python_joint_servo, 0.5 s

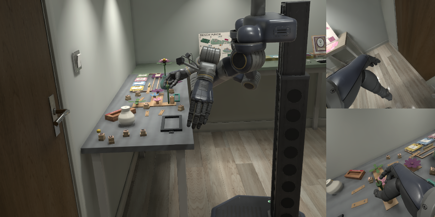R joints 101 40 -80 103 -109 51 -147, 497 -336 119, 42 70 -58, 86 -51 0, 22, tips 15 21 124, 15 73 125, 6 44 74, -10 40 66, -21 39 60. L joints -39 63 69 143 -73 -88 7, 283 384 189, 30 -2 -96, 9 -99 4, 96, tips 15 12 123, 21 -106 124, 4 -106 125, -13 -107 122, -28 -104 102. Torso joints 523. Base. Camera 152 1458 589, 20 -93 -32, -98 -19 -6
right.servo_j([1.759, 0.691, -1.395, 1.798, -1.902, 0.888, -2.558])
right.gripper.move(0.022)
right.move_thumb(0.015, 0.021, 0.124)
right.move_index(0.015, 0.073, 0.125)
right.move_middle(0.006, 0.044, 0.074)
right.move_ring(-0.010, 0.040, 0.066)
right.move_little(-0.021, 0.039, 0.060)
left.servo_j([-0.678, 1.103, 1.211, 2.496, -1.274, -1.545, 0.124])
left.gripper.move(0.096)
left.move_thumb(0.015, 0.012, 0.123)
left.move_index(0.021, -0.106, 0.124)
left.move_middle(0.004, -0.106, 0.125)
left.move_ring(-0.013, -0.107, 0.122)
left.move_little(-0.028, -0.104, 0.102)
torso.move(0.523)
base.move(0.000, 0.000, 0.000)

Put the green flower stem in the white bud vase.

right.gripper.move(0.009)
right.move_thumb(0.015, 0.030, 0.124)
right.move_index(0.015, 0.063, 0.125)
right.move_little(-0.021, 0.039, 0.059)
